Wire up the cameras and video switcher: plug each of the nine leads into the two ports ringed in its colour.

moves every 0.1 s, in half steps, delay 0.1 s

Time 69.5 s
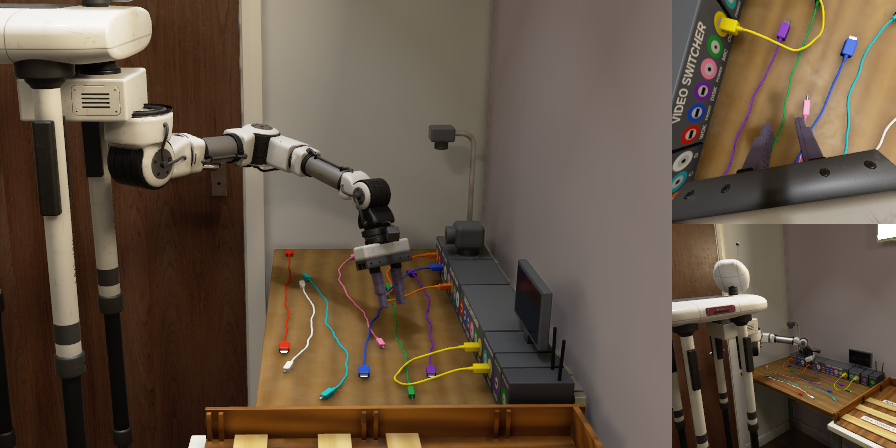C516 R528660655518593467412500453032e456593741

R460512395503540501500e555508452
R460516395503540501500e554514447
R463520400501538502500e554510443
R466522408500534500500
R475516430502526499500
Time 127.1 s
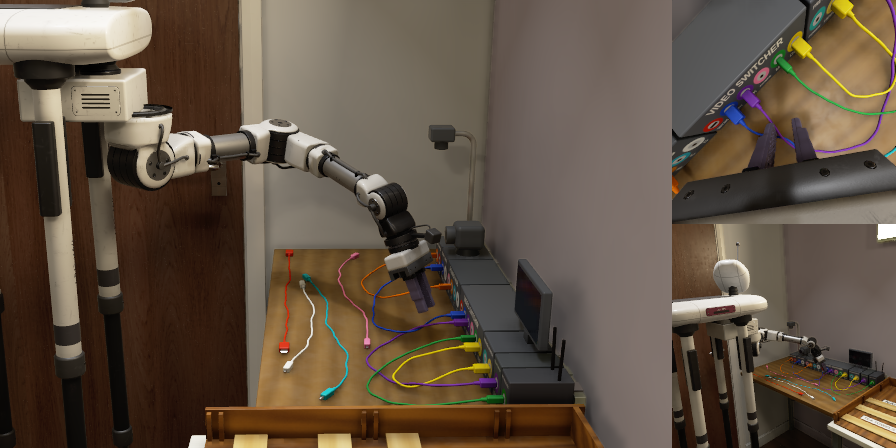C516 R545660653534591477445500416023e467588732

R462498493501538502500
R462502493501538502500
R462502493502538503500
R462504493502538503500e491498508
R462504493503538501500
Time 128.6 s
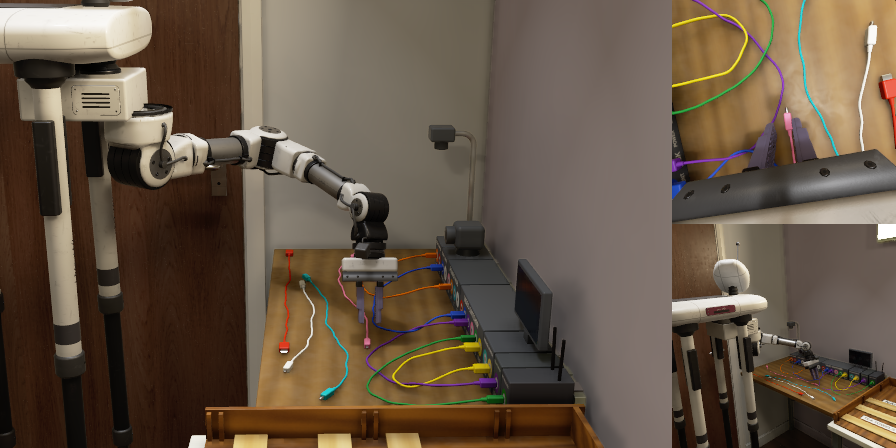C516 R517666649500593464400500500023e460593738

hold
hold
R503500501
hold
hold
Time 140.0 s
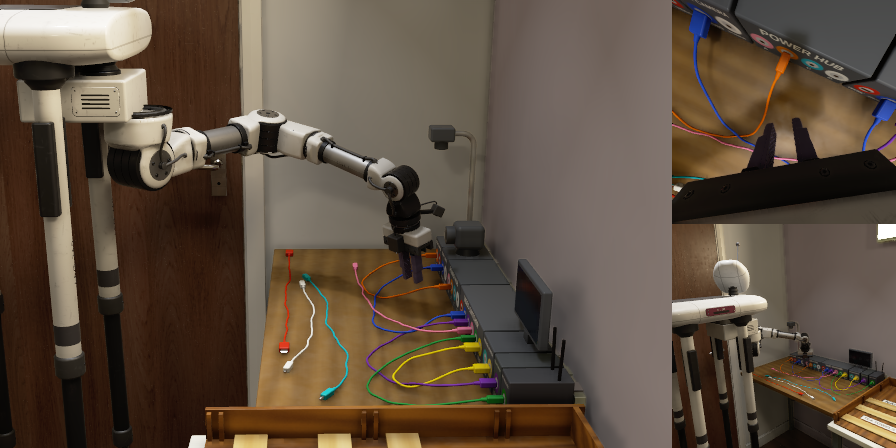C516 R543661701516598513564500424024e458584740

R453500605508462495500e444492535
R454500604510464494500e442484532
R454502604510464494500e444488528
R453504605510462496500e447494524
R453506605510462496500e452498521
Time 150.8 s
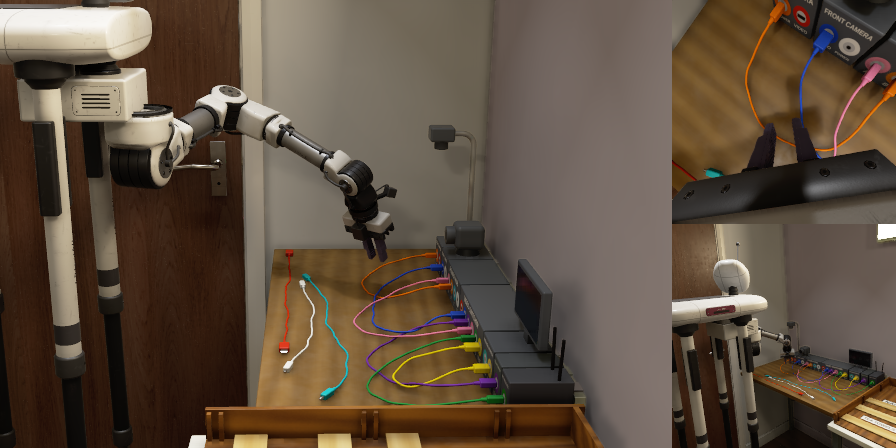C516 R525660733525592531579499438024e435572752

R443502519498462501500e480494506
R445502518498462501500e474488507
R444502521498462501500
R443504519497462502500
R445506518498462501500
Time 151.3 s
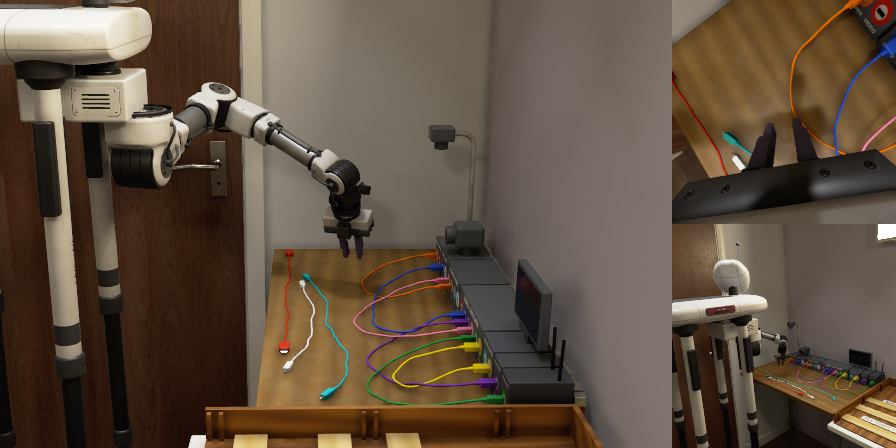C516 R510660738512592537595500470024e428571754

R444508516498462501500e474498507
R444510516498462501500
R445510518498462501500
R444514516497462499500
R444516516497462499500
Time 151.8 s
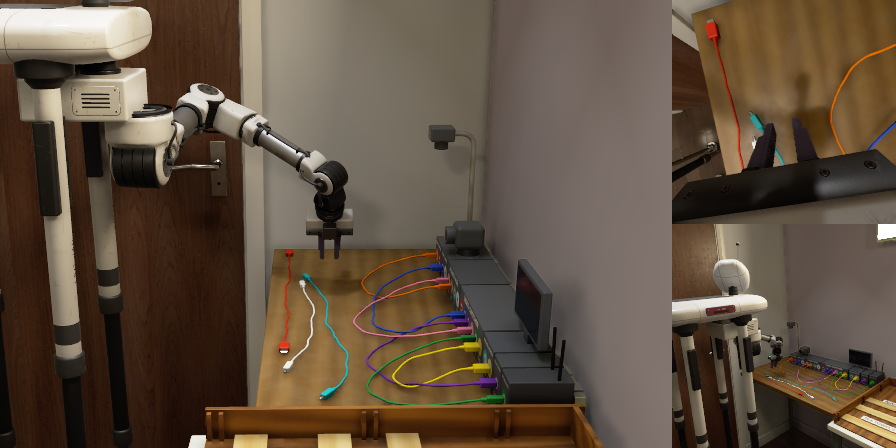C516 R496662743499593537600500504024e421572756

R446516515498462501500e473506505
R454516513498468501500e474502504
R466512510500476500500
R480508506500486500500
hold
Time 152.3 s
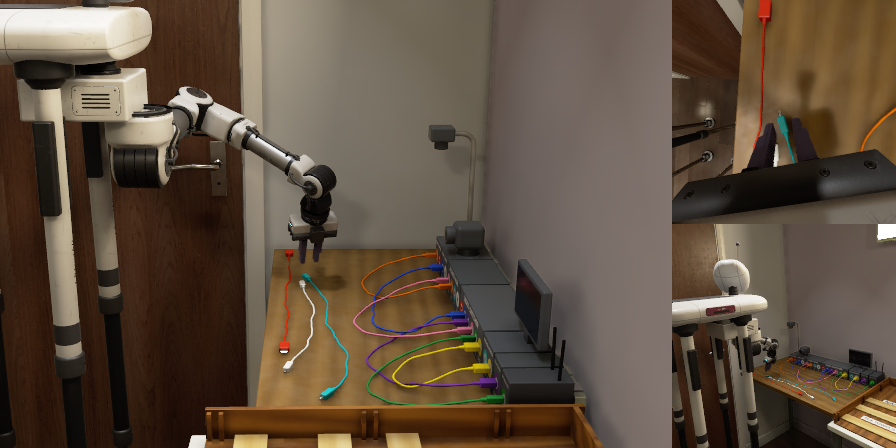C516 R484666747489593534595500532024e413574757

hold
hold
hold
R499514498500496500500
R496530498500490500500
R496544498500490500500
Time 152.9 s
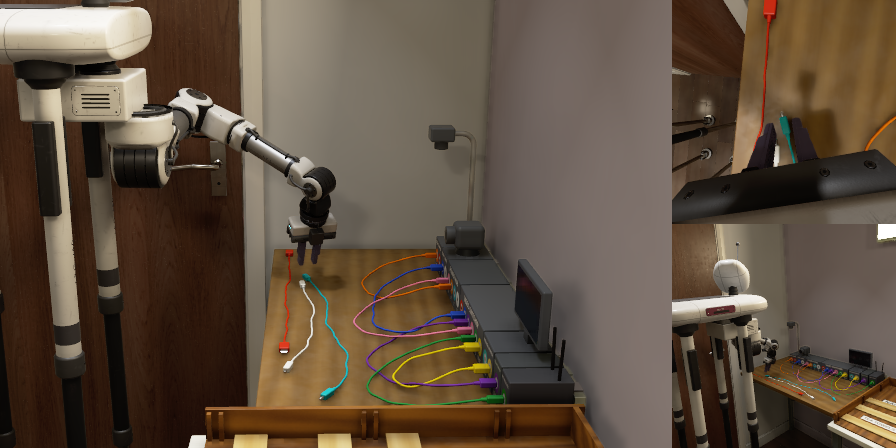C516 R483668747488593533594500535024e413575758

R499548498500494500500
R499540498e510520501
R499528498
R500514500
hold
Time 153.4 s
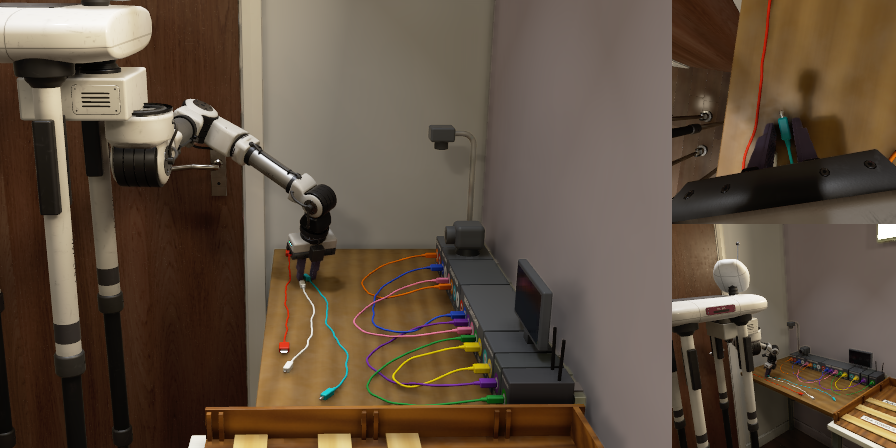C516 R483678746486593533592500539024e416581758

R500506500499498498476
hold
hold
hold
hold
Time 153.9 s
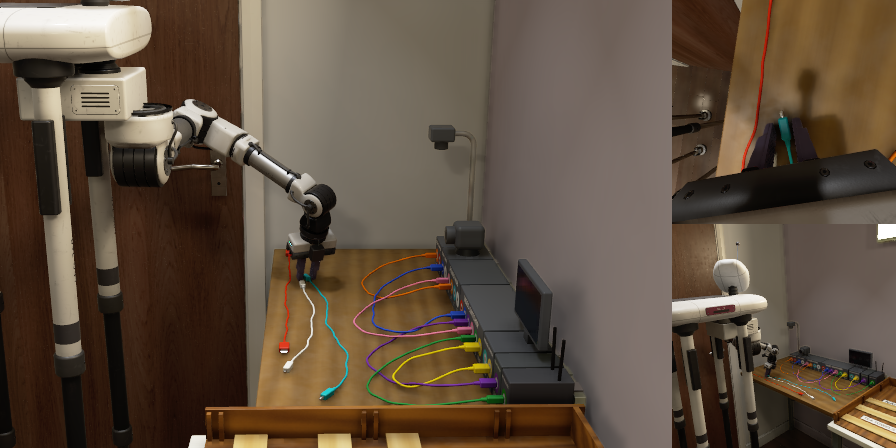C516 R482678746486594532592500540020e415582758

R503506501500500500500
hold
hold
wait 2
R503488501
R507470500500504500500
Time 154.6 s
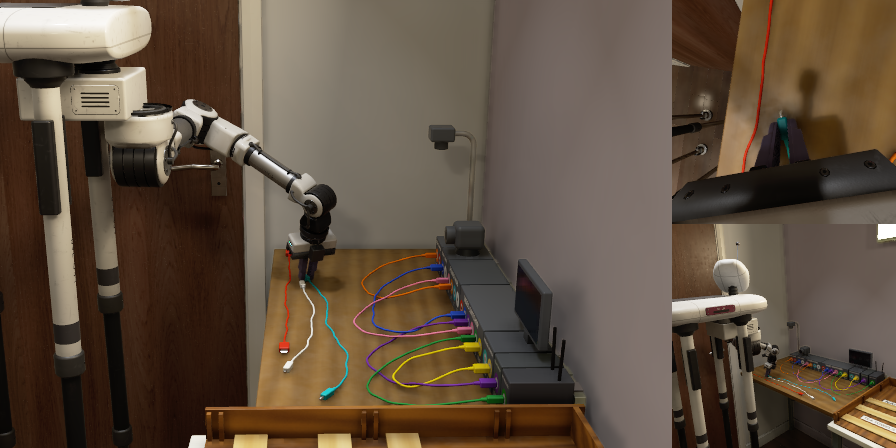C516 R483678746486594532592500540012e416582758

R520450494500514500500
R535444488500526500500e511462495
R548456482500534500500e528470492
R556472479500538500500e531482493
R557482481500538500500e531488493
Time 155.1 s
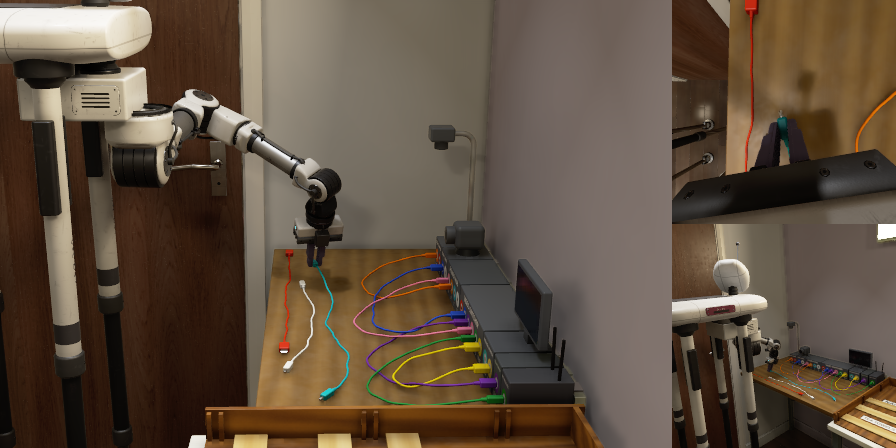C516 R489667744491594534597500524012e418575757

R556484479500538500500e531492493
R554486478500538500500e532494491
R555488475500538500500e526492493
R551490473500540500500e528496492
R550492471499540498500e524498492
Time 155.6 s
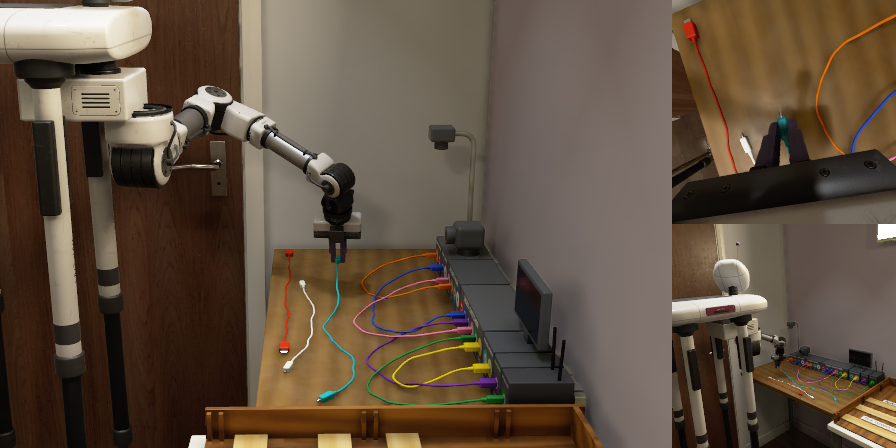C516 R504663738503594535599501489012e427573755

R551492468499538498500e528500492
R551494468500538500500e530502491
R550494466500540500500e527496490
R547498466500540500500
R546496464500538500500
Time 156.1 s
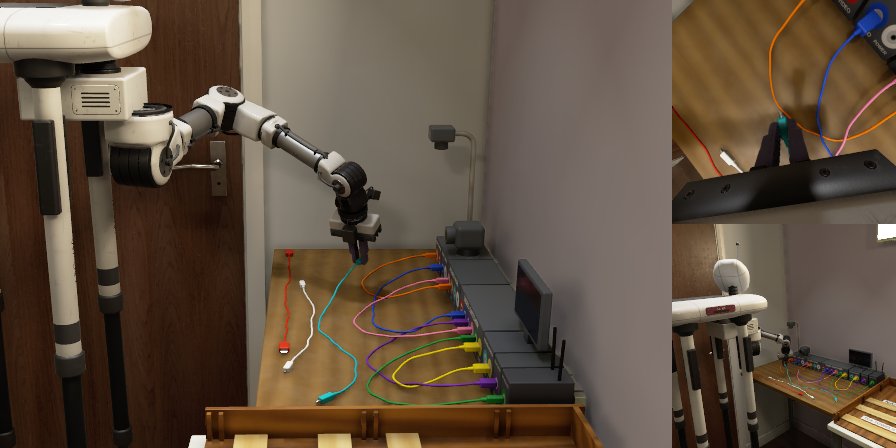C516 R517661729516594531589500454012e434572752

R545498462500538500500
R546500460499538498500
R544500458499538498500
R544500461500538500500e528500487
R544500461500540500500e529502486
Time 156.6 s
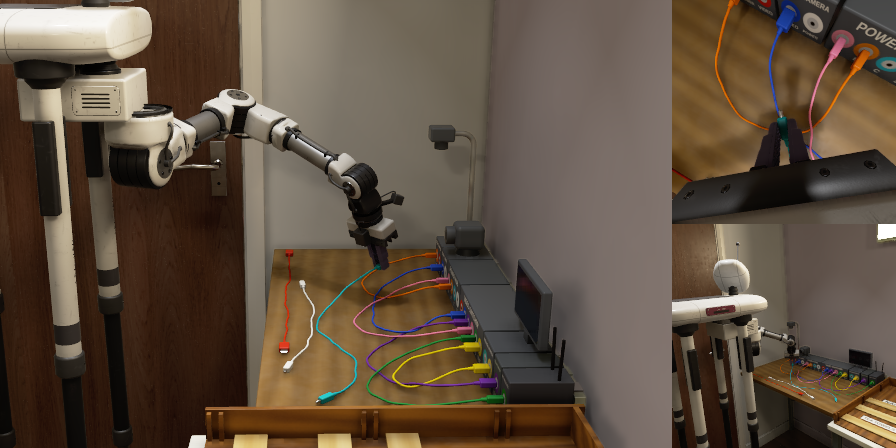C516 R529660719526594523567500426012e441574750

R544502461500540500500e528506487
R544502461500538500500e529510486
R545504462500538500500e528508485
R547504461499538498500
R548504463501538497500
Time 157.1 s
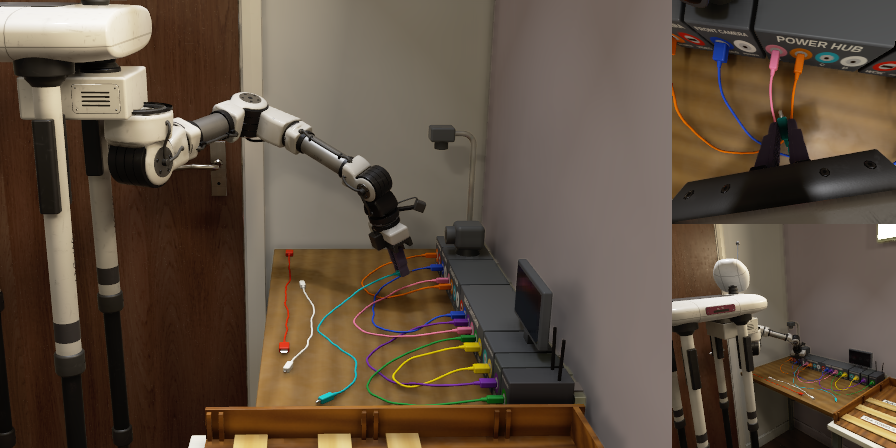C516 R541661708532594513537500407012e449576746

R546506464500538500500
R551516468500534500500
R554528473500530500500
R547532485502518499500e536528475
R533530496500508500500e525520484
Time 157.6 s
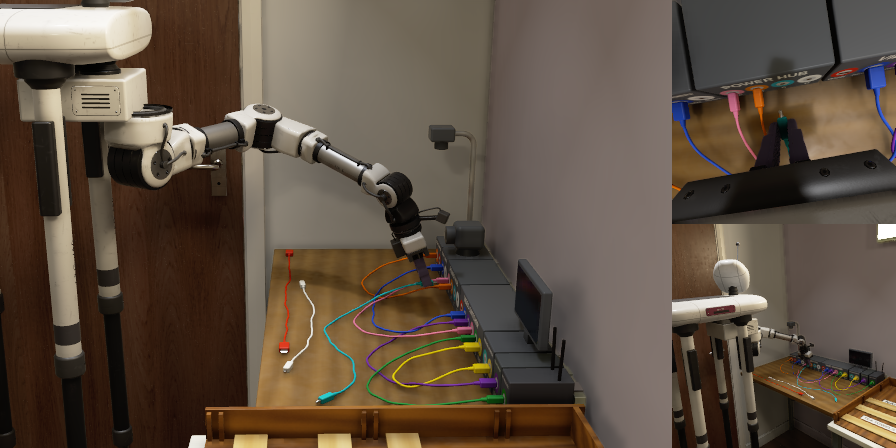C516 R552664700535594503508500400012e457582740

R519518500499502498500e512510490
R510508501e507508496
Re501504497
hold
hold
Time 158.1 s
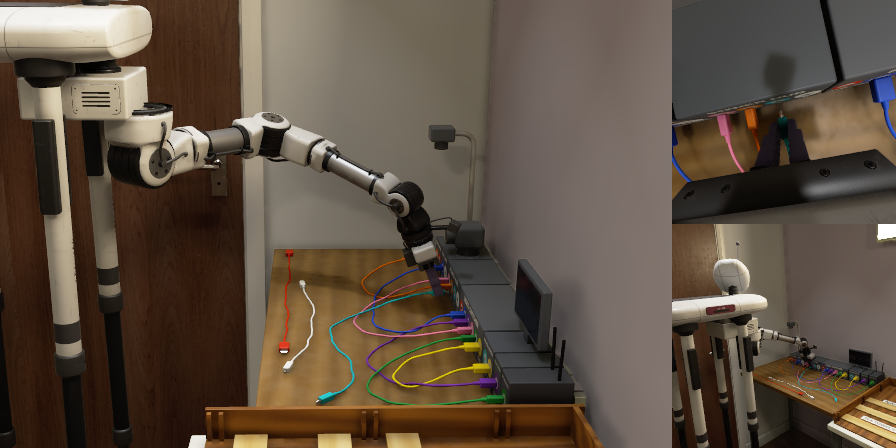C516 R559669698536593500502500400012e461585737

hold
hold
R504502500500500504500
R510502501500500507500
R513502499
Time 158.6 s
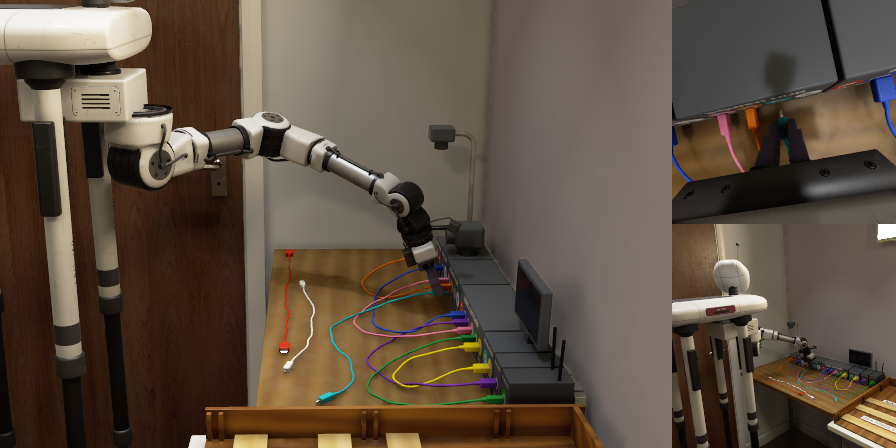C516 R559669698535594501502500400012e462586737

R513500499
R512500500
R511500503
R512500500
R513500499
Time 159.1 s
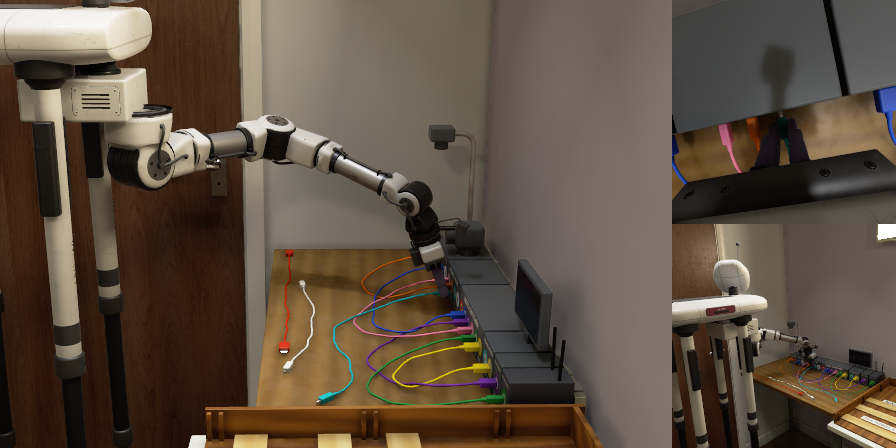C516 R562669698532595500502500400012e464587735

R521500499501500497500
R524502501501500494500
hold
R514502500
hold
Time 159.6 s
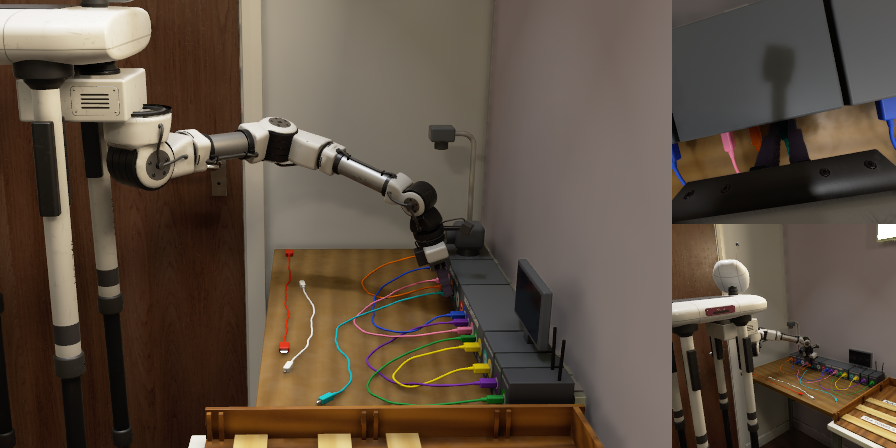C516 R564669698532595501502500400012e466588733

hold
R507502500501500497500
R503500501500500500510
R500500500500500500508
hold
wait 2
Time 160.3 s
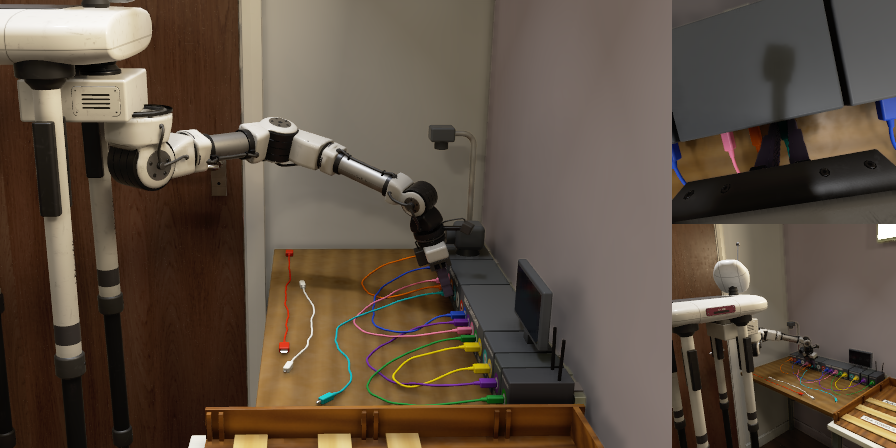C516 R564669698532595501502501400018e466588733

hold
R498496501
R496482500e496482505
R488466496500502500500e493472507
R477460479500514500500e484468512
R467464459500524500504
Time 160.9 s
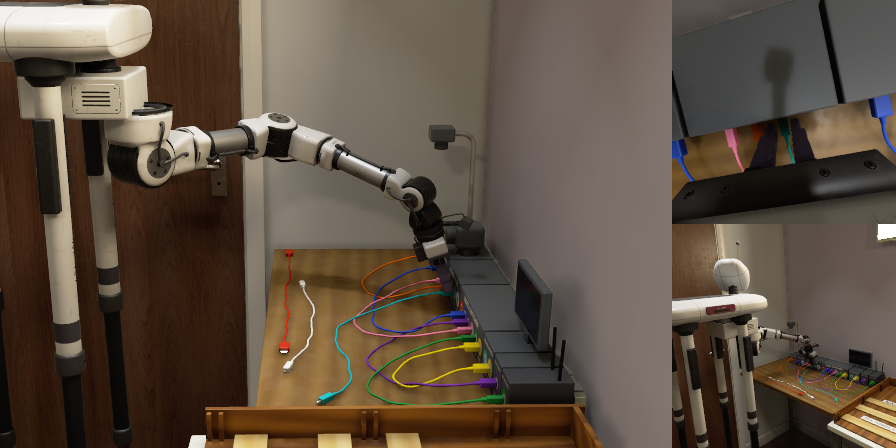C516 R563665698532595501501501400020e465584734

R465474444500532500500
R463490438500538500500
R466498434500540500500
R466500434498540501500e496502505
R464500435498540501500e500496500
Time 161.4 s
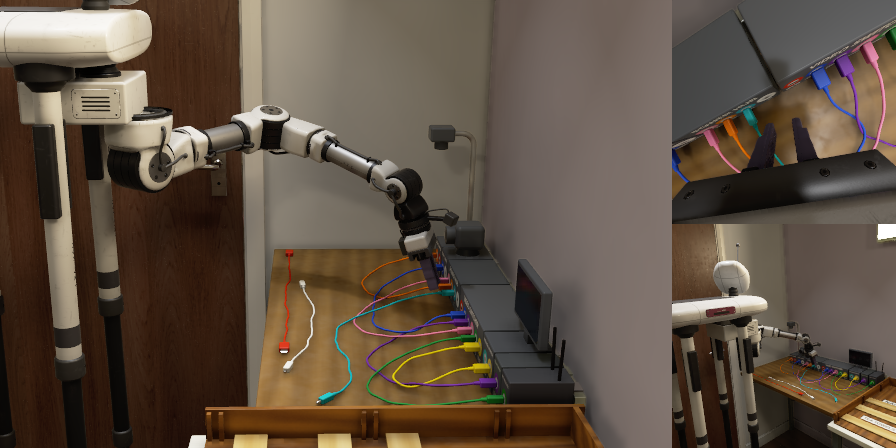C516 R554660684532594492472501404024e461581737

R464500435500538500500
R463504433500538500500
R464498435500540500500
R461500435498540501500e505504497
R463500433498540501500e511504491
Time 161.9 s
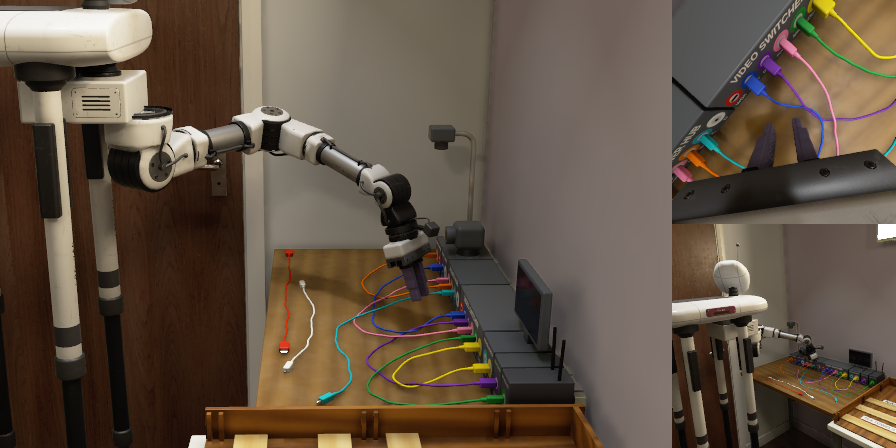C516 R544660667527594481440501420024e462582737

R464502435500538500500e512506490
R464502435500538500500e512510490
R463498438500538500500e517506485
R462502436498540501500e517508485
R462500436498540501500e519506481
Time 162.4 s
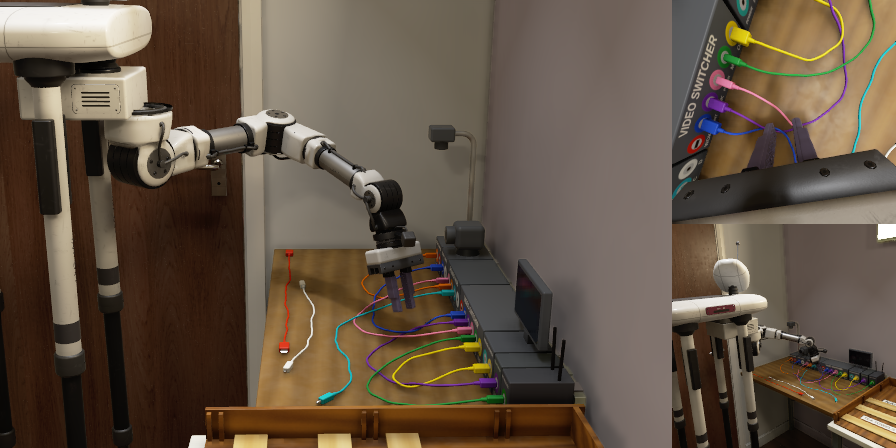C516 R534660650518594472416501446024e465583734

R462500436500540500500e521508480
R461500437500538500500
R462498436499538498500
R461502437498540501500e525510472
R462500436498540501500e528504469
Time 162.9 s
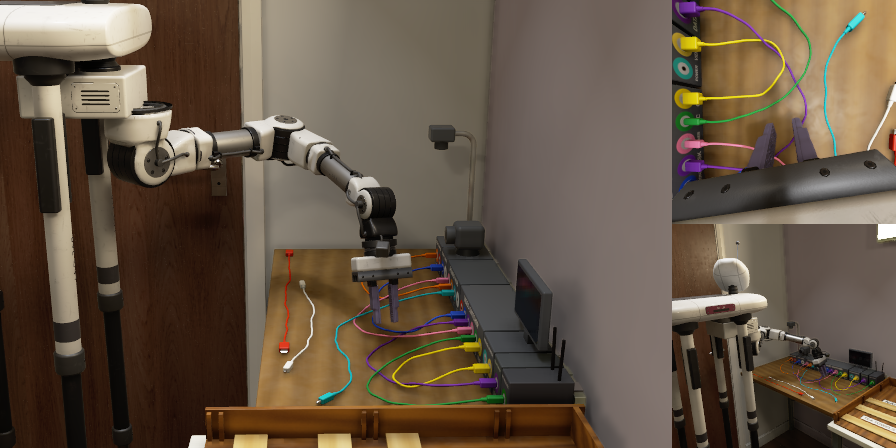C516 R523660634507594467402501480024e471586728

R463502438500538500500
R462502439500538500500
R462504439500540500500
R463506438498540501500e529510456
R461508437498538501500
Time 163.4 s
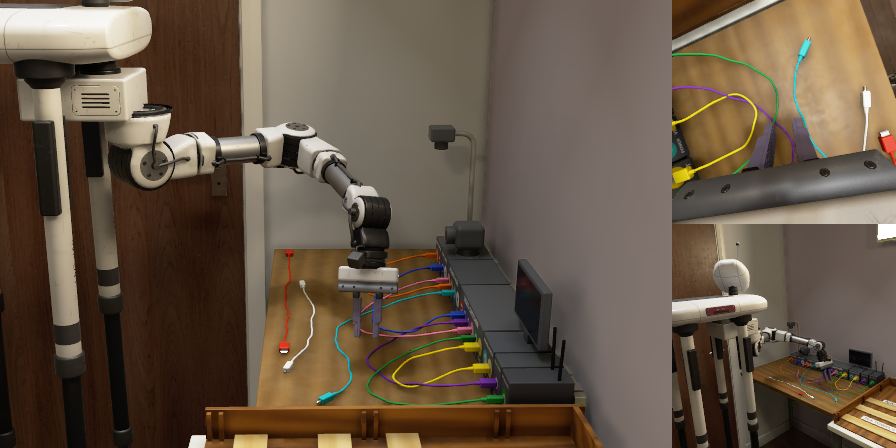C516 R513660617495594466401500516024e478588718

R462510439500538500500
R462512439500538500500
R462514439500540500500
R462516439498540501500e526514439
R464516442498538501500
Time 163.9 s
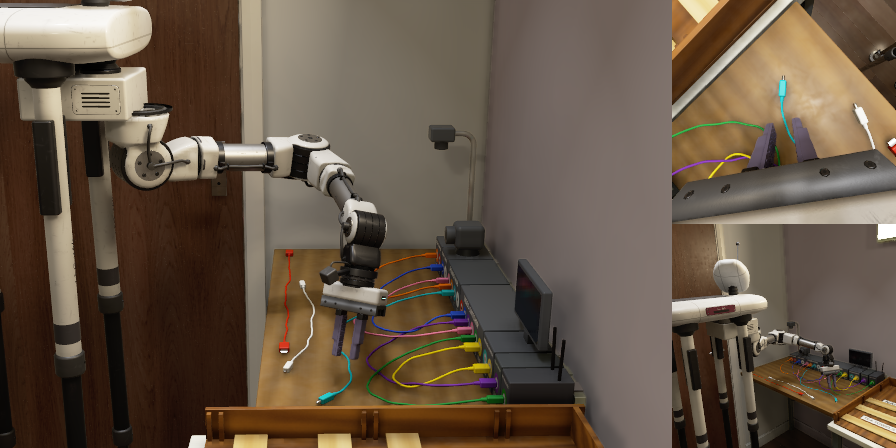C516 R502663601483594470414500550024e485593704

R470512453500530500500
R479510466500522500500
R488506481500512500500
hold
hold
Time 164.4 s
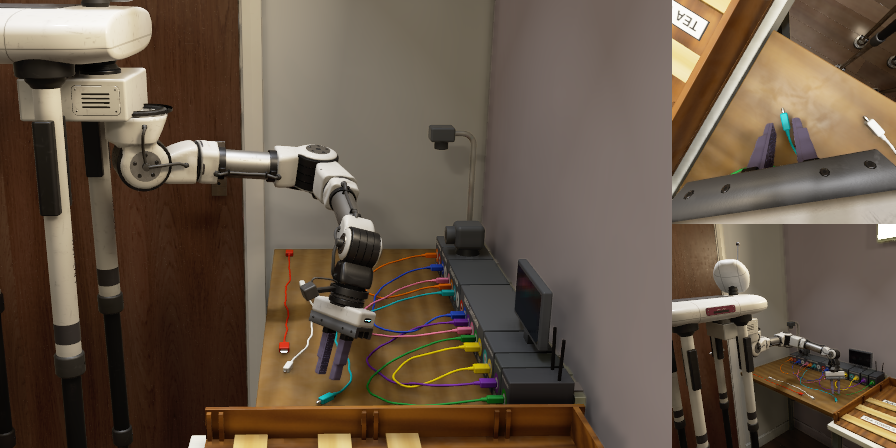C516 R495666591475594475429500570024e489595693

hold
hold
R499514498
R498530497
R495544496e500516493
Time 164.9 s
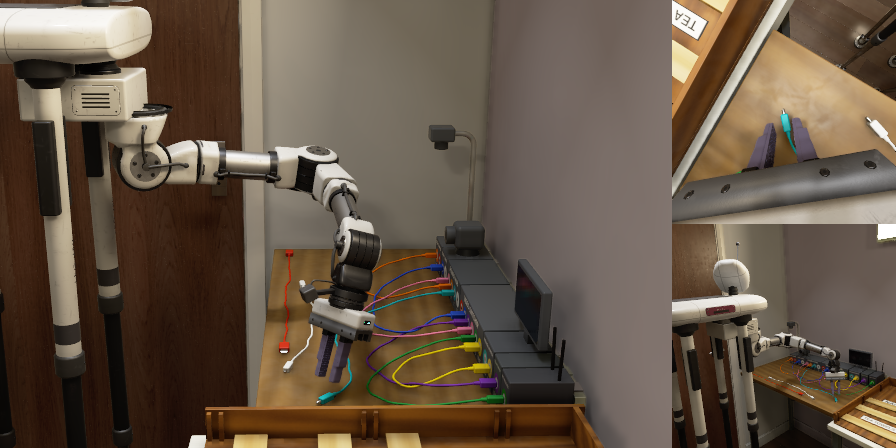C516 R495668590476594475428500570024e489596692

R496548498
R499540498
R500528500
R500514500
hold
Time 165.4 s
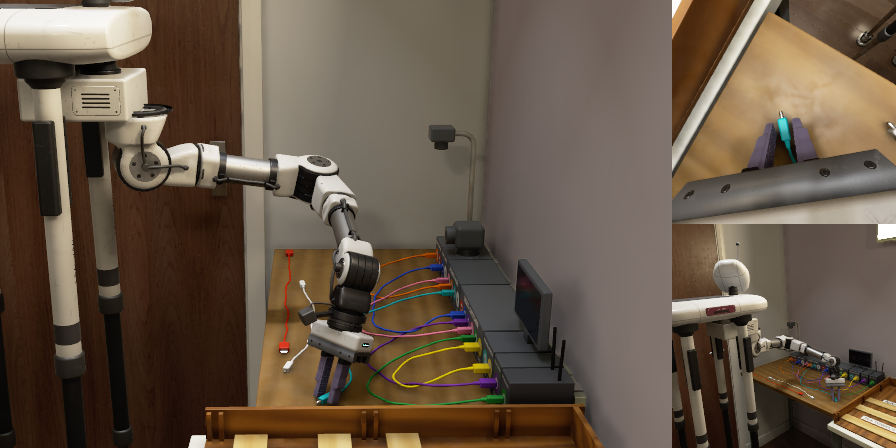C516 R495677590475594475428500570024e489601691

R500506500500500500476
hold
hold
hold
hold
hold
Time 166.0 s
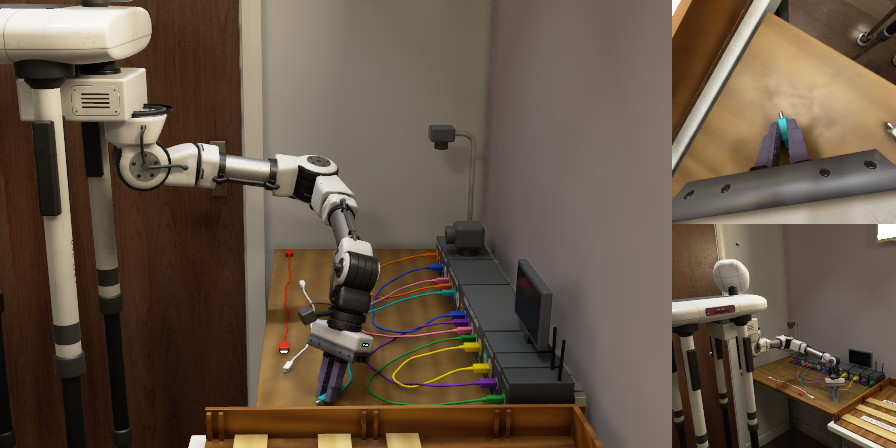C516 R494677590475594475428500570012e489601691

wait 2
R502488499
R503470501500498500500
R508450509500488500500e498470520
R513444518500476500500e496460531
R518454524500468500500
R521470527500464500500
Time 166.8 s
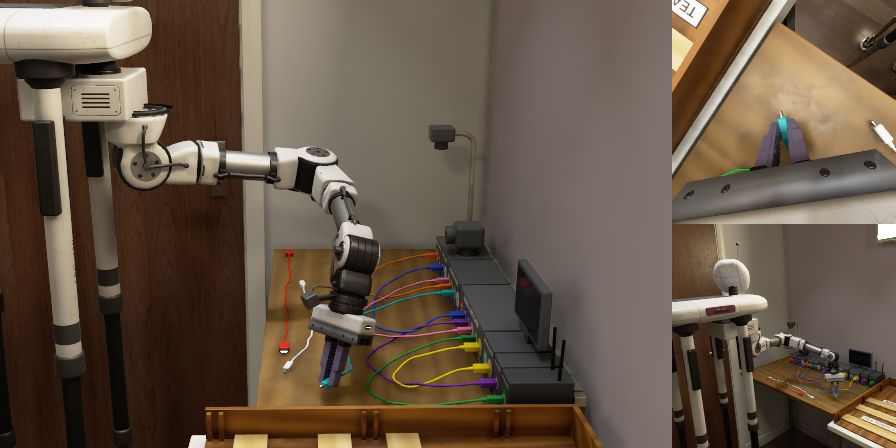C516 R496669592478594473423500563012e489596695

R525482525500462500500
R525486525500462500500
R527488523500462500500
R529488520500462500500e490484525
R529490517500462500500e493480516
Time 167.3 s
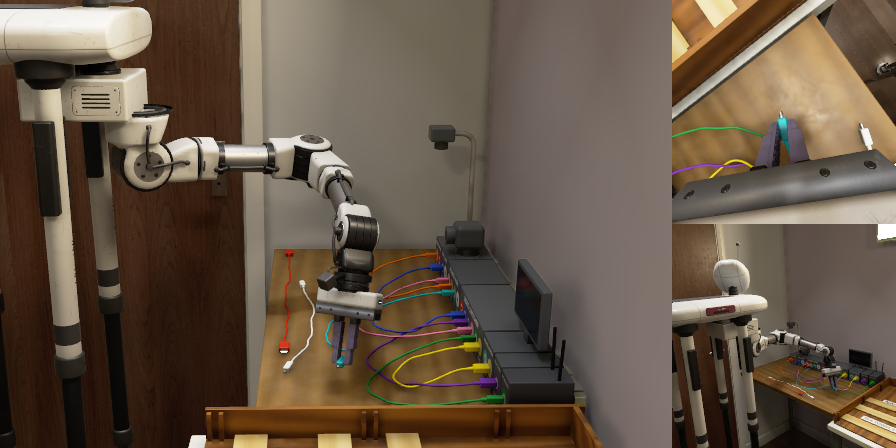C516 R503663598488594467406500533012e485592704

R531492516500462500500e493480516
R531494516500462500500
R535494514500462500500
R534496512500462500500
R536496513500462500500
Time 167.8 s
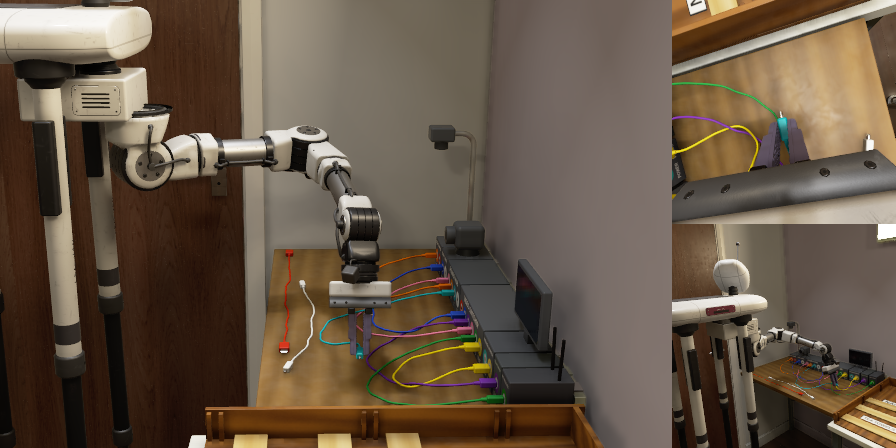C516 R511661602500594465400500499012e484588708

R536498513499462498500
R537498510499462498500e500486500
R537498510500462500500
R539498509500462500500
R539500509500462500500
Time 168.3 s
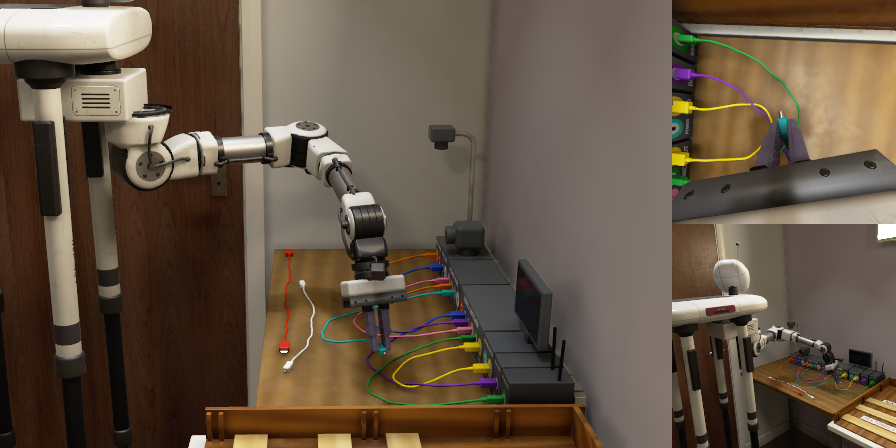C516 R521660605513594467407500464012e484585708

R538500507500462500500
R538500507502462499500e506490487
R536500508500462500500e506490487
R537500510500462500500e506494487
R537500510500462500500e509498480
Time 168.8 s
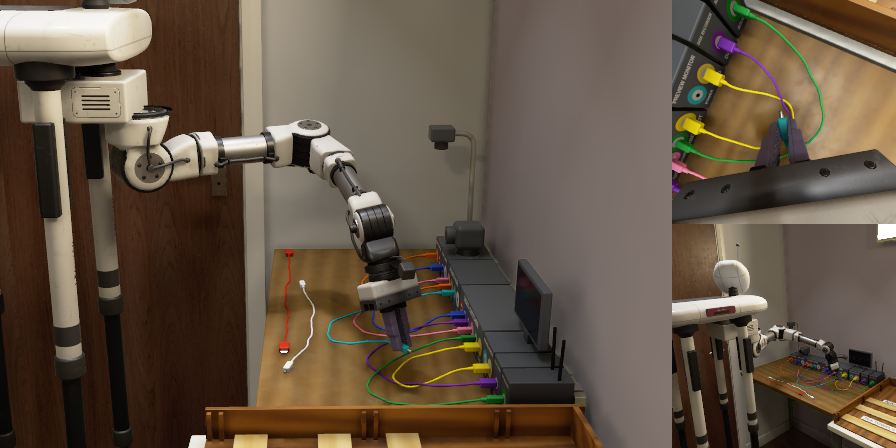C516 R531660607523594474425500434012e485584705

R536504508500462500500e510500478
R539502509499462498500
R537502510500462500500
R537500510500462500500
R537502510502462499500
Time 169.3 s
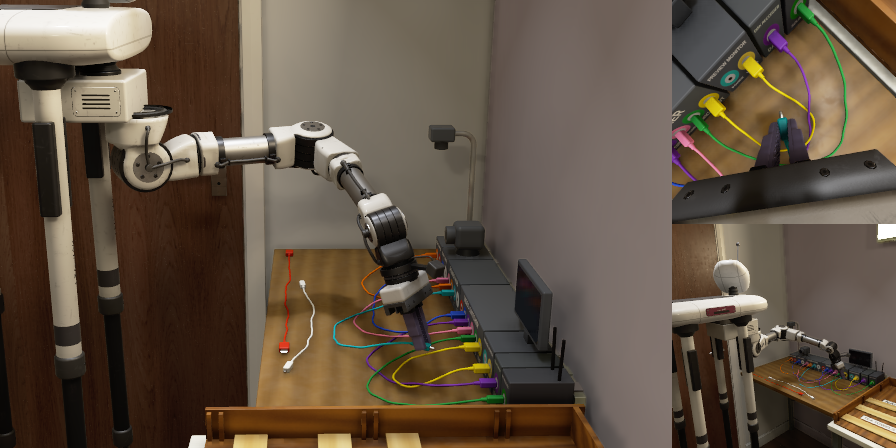C516 R541661609531594483452500412012e487584700

R535504511502462499500e508500476
R535504511500462500500e509502473
R537508510499462498500e510506470
R543520508500464500500e510512468
R547526508500470500500
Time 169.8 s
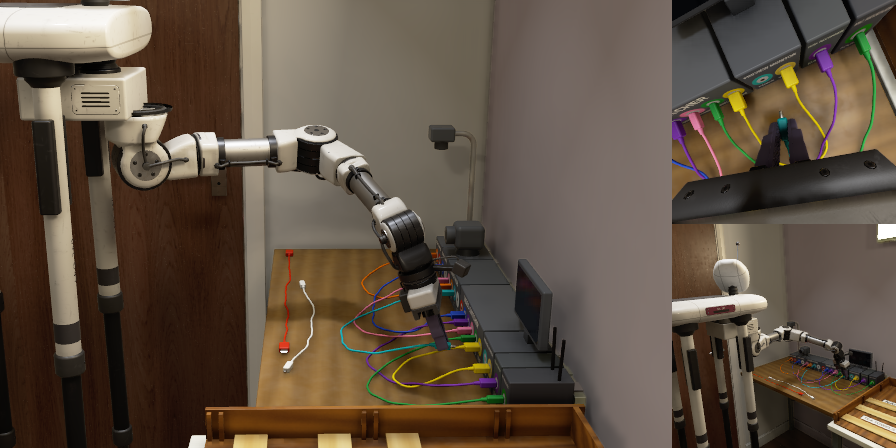C516 R551662612535594495486500401012e489586693

R542530507500480500500
R531528504
R520518502499498498500
R510508501
R504500500
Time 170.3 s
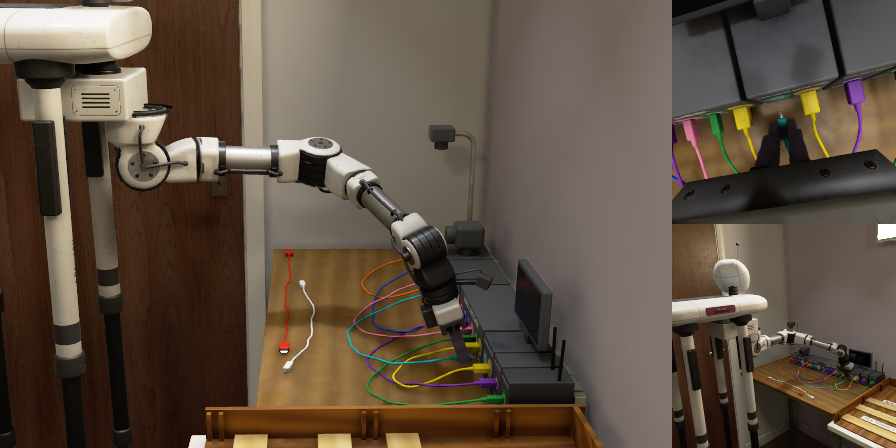C516 R560669613535594501501500400012e491591686

hold
hold
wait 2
R507500500
R513502501500498500500
R514502500
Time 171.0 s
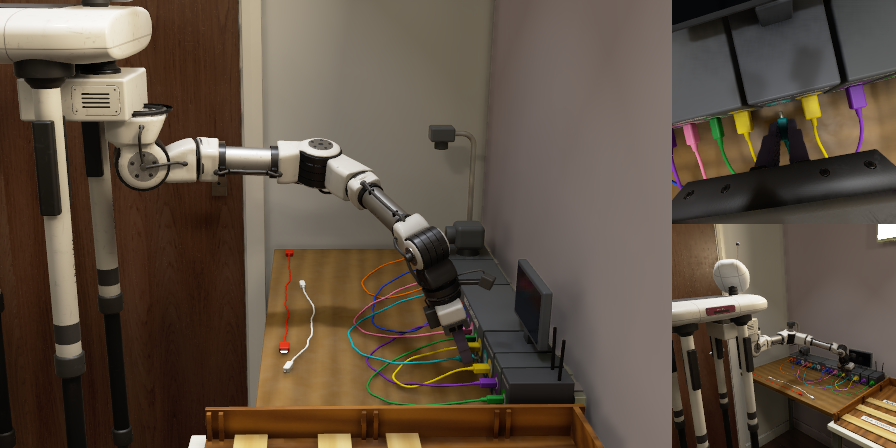C516 R562669613535594500502500400012e491591686

R512500500
R512500500
R513500501
R513500501
R513500501
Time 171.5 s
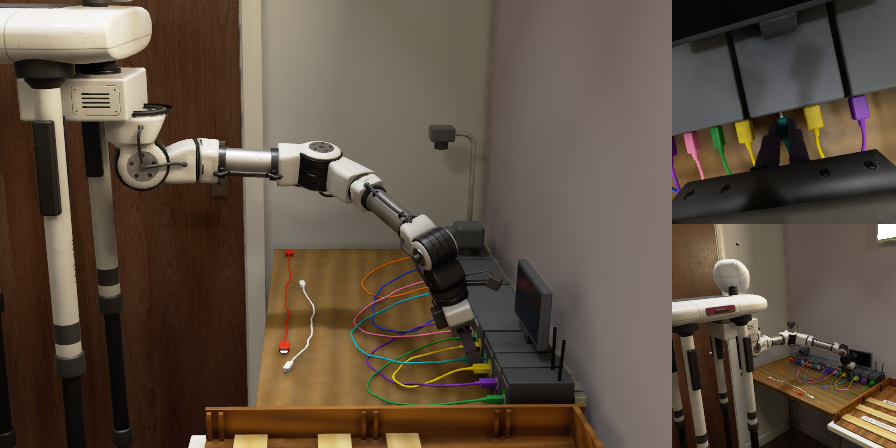C516 R565669613535594501502500400012e491592684

R519500500501500497500
R524502501500500493500
R522502501
hold
hold
